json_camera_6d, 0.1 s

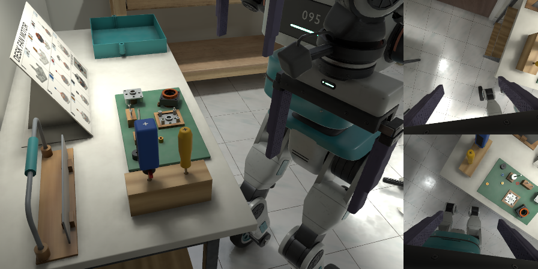R 92 -208 798, -3 79 61, -66 -47 59, 128. L 155 55 512, -3 79 61, -66 -47 58, 128. Base. Camera 652, 3 -79 -61
{"right": {"position": [0.092, -0.208, 0.798], "rotation": [-0.750, 0.384, -0.538, -0.661, -0.470, 0.585], "gripper": 0.128}, "left": {"position": [0.155, 0.055, 0.512], "rotation": [-0.750, 0.384, -0.538, -0.661, -0.471, 0.585], "gripper": 0.128}, "base": [0.000, 0.000, 0.000]}

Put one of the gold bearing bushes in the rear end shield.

{"right": {"position": [0.088, -0.204, 0.801], "rotation": [-0.756, 0.380, -0.533, -0.654, -0.473, 0.590], "gripper": 0.088}, "left": {"position": [0.155, 0.055, 0.512], "rotation": [-0.750, 0.384, -0.538, -0.661, -0.471, 0.585], "gripper": 0.128}, "base": [0.000, 0.000, 0.000]}
